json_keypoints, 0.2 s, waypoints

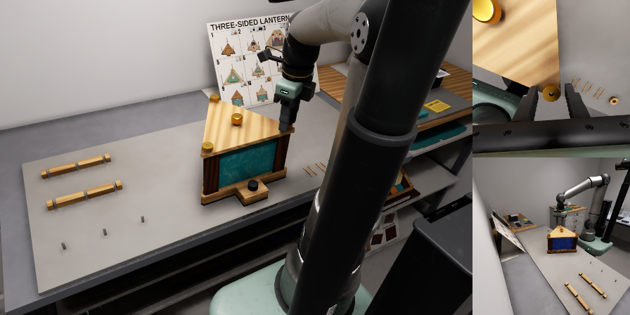R 350 -114 190, 0 0 -100, 51 -86 0, 39. Base. Camera -210 366 660, 66 -40 -63, -48 -88 6
{"arm": {"points": [350.0, -114.5, 310.4, 335.3, -88.9, 190.4, 365.3, -139.8, 190.4]}, "base": [0.0, 0.0, 0.000]}

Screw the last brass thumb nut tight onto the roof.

{"arm": {"points": [350.4, -113.5, 310.5, 324.6, -99.1, 190.5, 375.6, -129.1, 190.5]}}
